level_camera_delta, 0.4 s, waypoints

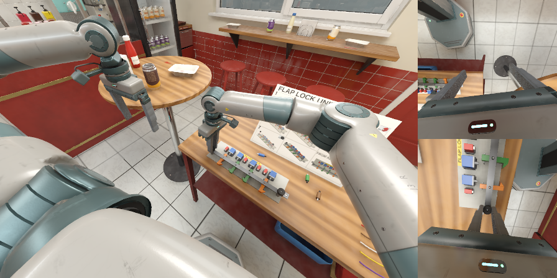R 17 520 409, 0 100 0, -65 0 -76, 24. L -252 342 392, 0 100 0, -88 0 48, 128. Base. Camera 572, 0 75 67, 100 0 0

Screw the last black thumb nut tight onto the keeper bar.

R501501499500571500476 L500500500500500500500 B500500500
